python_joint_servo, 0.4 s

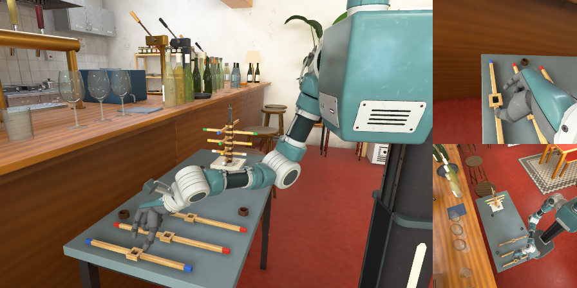R joints 16 9 -44 94 -20 -75 96, 541 17 774, 29 31 -91, 76 -65 2, 30, tips 15 16 125, 15 78 126, 7 44 74, -10 40 66, -22 39 60. Torso joints 733. Base. Camera 264 592 1215, 13 -95 -28, -99 -13 1
arm.servo_j([0.274, 0.156, -0.767, 1.642, -0.351, -1.301, 1.673])
arm.gripper.move(0.030)
arm.move_thumb(0.015, 0.016, 0.125)
arm.move_index(0.015, 0.078, 0.126)
arm.move_middle(0.007, 0.044, 0.074)
arm.move_ring(-0.010, 0.040, 0.066)
arm.move_little(-0.022, 0.039, 0.060)
torso.move(0.733)
base.move(0.000, 0.000, 0.000)

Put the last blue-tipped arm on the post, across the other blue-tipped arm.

arm.servo_j([0.285, 0.119, -0.775, 1.513, -0.384, -1.211, 1.714])
arm.gripper.move(0.021)
arm.move_thumb(0.015, 0.022, 0.125)
arm.move_index(0.015, 0.070, 0.126)
arm.move_middle(0.007, 0.044, 0.073)
arm.move_little(-0.021, 0.039, 0.059)
